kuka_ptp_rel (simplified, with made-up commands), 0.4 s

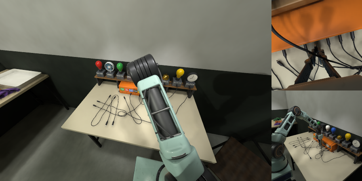R joints -39 51 -28 88 29 38 1, 605 194 861, 18 -1 -98, -1 -100 0, 10. Torso joints 371. Base. Camera 1 151 1512, 72 14 -68, 19 -98 0

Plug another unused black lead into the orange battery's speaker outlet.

PTP_REL {A1 0.63, A2 0.22, A3 0.04, A4 -0.70, A5 -0.06, A6 0.44, A7 -0.32}
GRIP(0.0)
